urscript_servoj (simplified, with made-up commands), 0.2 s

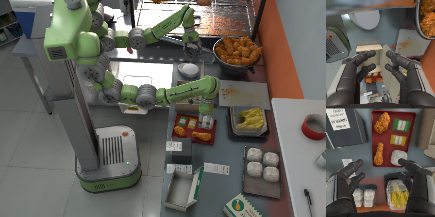R joints 13 18 50 48 112 157 27, 581 -315 165, 0 0 -100, 31 95 0, 79, tips 18 -47 147, 18 48 147, -18 48 147, -18 -48 147. L joints -4 16 60 48 133 146 -65, 620 112 238, 19 -20 -96, 94 -25 24, 23, tips 18 19 146, 18 -19 147, -18 -19 146, -18 19 147. Torso joints 661. Base. Camera 225 -1218 1391, 10 63 -77, 99 -16 -1
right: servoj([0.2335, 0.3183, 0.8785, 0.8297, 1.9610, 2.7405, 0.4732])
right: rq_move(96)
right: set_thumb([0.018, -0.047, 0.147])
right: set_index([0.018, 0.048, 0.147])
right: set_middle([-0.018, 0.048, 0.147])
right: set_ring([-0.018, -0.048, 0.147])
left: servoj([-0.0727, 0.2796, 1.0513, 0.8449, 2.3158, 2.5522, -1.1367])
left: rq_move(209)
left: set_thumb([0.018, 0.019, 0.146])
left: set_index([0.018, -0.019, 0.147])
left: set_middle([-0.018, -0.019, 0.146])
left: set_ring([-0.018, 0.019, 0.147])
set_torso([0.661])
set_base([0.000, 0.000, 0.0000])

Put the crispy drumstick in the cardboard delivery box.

right: servoj([0.2469, 0.3463, 0.6963, 0.9178, 2.1049, 2.5716, 0.6383])
right: rq_move(116)
right: set_thumb([0.018, -0.043, 0.147])
right: set_index([0.018, 0.043, 0.147])
right: set_middle([-0.018, 0.043, 0.147])
right: set_ring([-0.018, -0.043, 0.147])
left: servoj([-0.0728, 0.2816, 1.0546, 0.8411, 2.3123, 2.5559, -1.1393])
left: set_index([0.018, -0.020, 0.146])
left: set_middle([-0.018, -0.020, 0.146])
left: set_ring([-0.018, 0.019, 0.146])
set_torso([0.660])
set_base([0.000, 0.000, 0.0004])
